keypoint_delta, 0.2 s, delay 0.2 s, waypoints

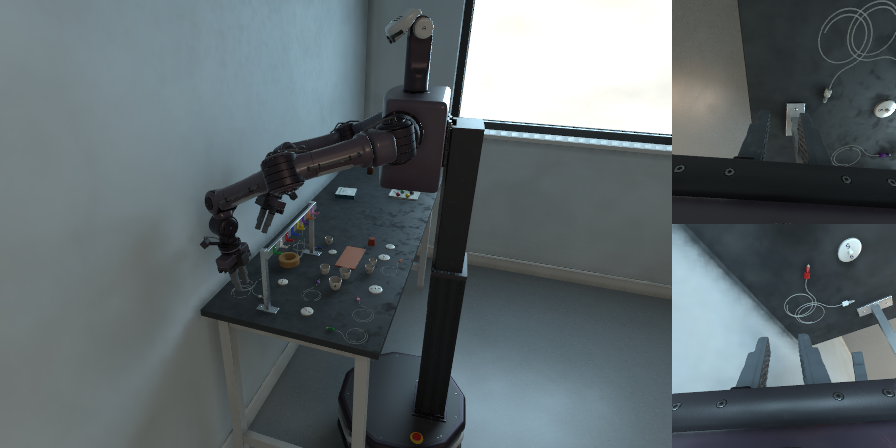R -258 706 1387, -34 88 -33, 70 0 -72, 29. L -290 780 1148, 17 99 2, 39 -8 92, 28. Base. Camera 885, 0 44 90, 100 -1 0

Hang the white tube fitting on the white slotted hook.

R502576468506504498506501498 L518532549515497489510497491 B500500500
